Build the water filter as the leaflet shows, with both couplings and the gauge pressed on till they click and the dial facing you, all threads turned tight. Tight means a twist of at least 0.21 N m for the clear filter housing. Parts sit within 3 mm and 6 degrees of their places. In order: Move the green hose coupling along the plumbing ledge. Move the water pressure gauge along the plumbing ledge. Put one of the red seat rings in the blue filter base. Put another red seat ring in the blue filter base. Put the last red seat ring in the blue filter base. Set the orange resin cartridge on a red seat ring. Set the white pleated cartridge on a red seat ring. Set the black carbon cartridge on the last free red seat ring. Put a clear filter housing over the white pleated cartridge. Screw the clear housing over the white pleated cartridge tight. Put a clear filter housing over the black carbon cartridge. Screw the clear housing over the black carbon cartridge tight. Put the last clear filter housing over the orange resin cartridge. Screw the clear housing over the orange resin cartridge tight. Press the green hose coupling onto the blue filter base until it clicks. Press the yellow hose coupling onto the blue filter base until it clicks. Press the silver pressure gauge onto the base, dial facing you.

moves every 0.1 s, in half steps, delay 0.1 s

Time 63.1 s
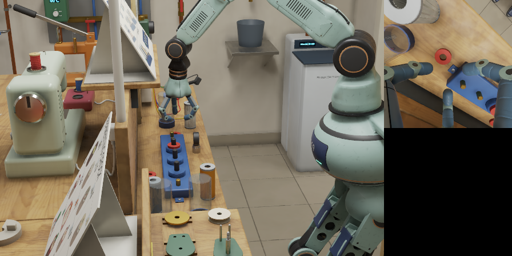C522 R484678709496600506518507402051t500466635i529516634m471516634e545555684

R498506504497512499500t500499502i500500499m500501500
R498506504496510498500t500500499i500500499m500500499
R499504506496510498500t500501497i502501501m498501501
R499504506497510499500
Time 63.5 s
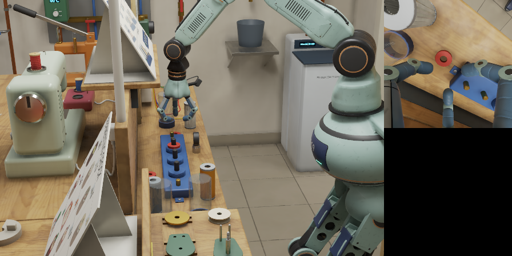C522 R484679710498600505509505401049t500466636i527516633m473516633e544556685

R499506506497512499500
R498506504497512499500
R498506504497510499500
R499504506497510499500
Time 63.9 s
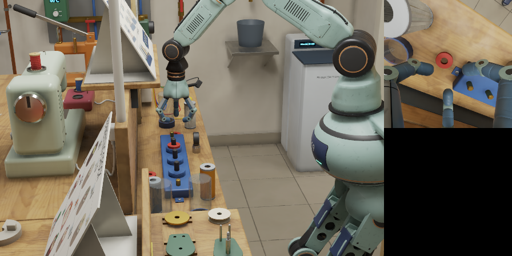C522 R484680711498600502500502400049t500467634i528516634m472516634e543558686

R499504506497510499500
R499504506499508498500
R498506504499508498500
R498506504497508499500
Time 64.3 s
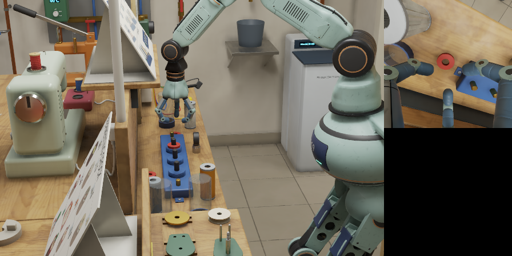C522 R483681712500600501493501400049t500467634i528516634m472516634e543560687

R498504504497506499500
R499502503
hold
hold
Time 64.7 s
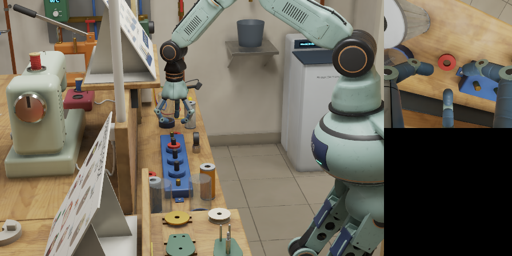C522 R483682713500600500490500400049t500467634i528516634m472516634e542560688

hold
R496518500
R494536502500502500500
R494550502
R496550500
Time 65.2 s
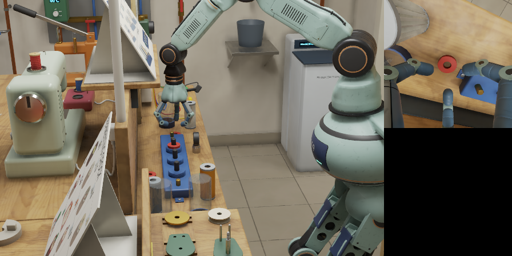C522 R482688713500600500490500401049t500467634i528516634m472516634e540565689

R500542500
R502530499
R500516500
hold
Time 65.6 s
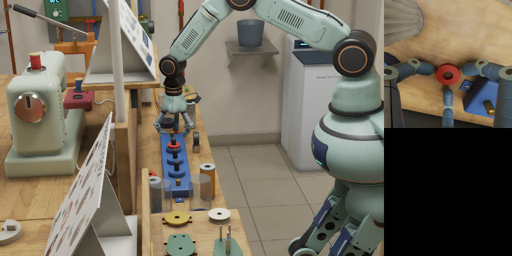C522 R482695713500600500490500401049t500467634i528516634m472516634e537570690

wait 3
R500502500t500505499i496498499m504498499
hold
Rt500504499
Ri495497499m505497499
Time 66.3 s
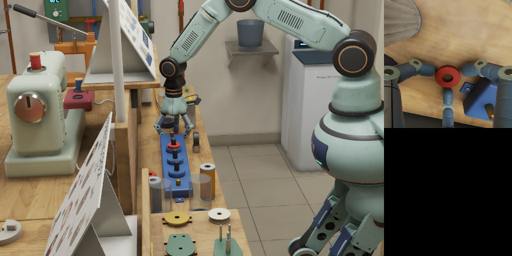C522 R482695713500600500490500401042t500471633i525515633m475515633e537570690

Rt500501500i495497500m505497500
Rt500507500
Rt500506500i496497500m504497500
Rt500501499i498499499m502499499
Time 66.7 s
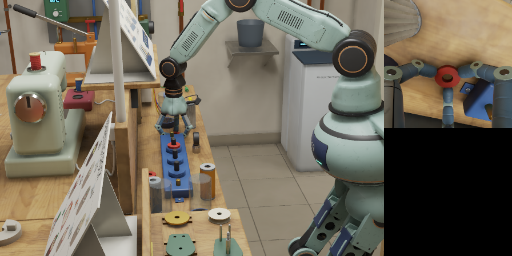C522 R482695713500600500490500401035t500474633i522513633m478513633e537570690

R500502500t500501497i495497496m505497496
R500504500
Ri495497497
Ri496498498m504498498
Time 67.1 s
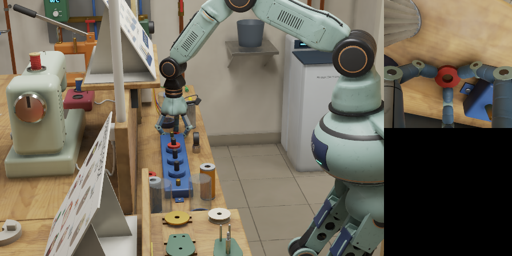C522 R482696713500600500490500401034t500473632i521512632m479512632e537570690

hold
R500502500
hold
hold
R500502500
hold
R500504500
hold
R500502500
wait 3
R500492500
R502484499t500502500i496498499m504499499
R503476498
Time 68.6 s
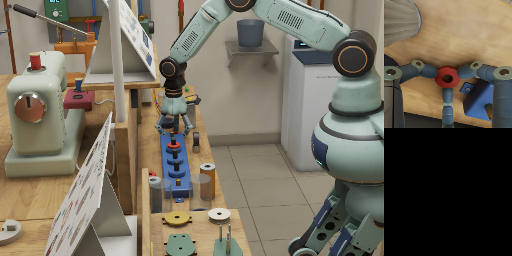C522 R482693713500600500490500401034t500473632i521512632m479512632e538569690

R507472493
R517458478
R527446457500502500500
R531444433500506500500
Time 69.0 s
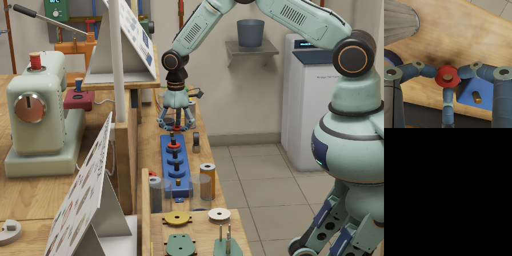C522 R486685708500600500489500401034t500473632i521512632m479512632e542560686

R528446414498508501500
R521458402498510501500
R512468393498514501500
R504478391499514503500
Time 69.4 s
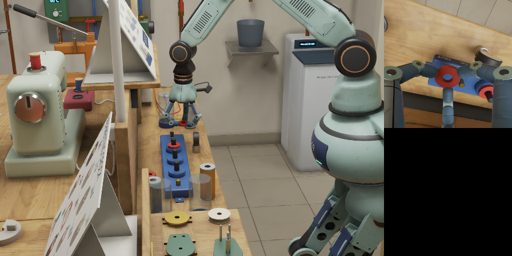C522 R491675684498600500480500402034t500473632i521512632m479512632e548549675

R499484390499514503500
R492490387497514502500
R484494389497512502500
R478498391498512504500
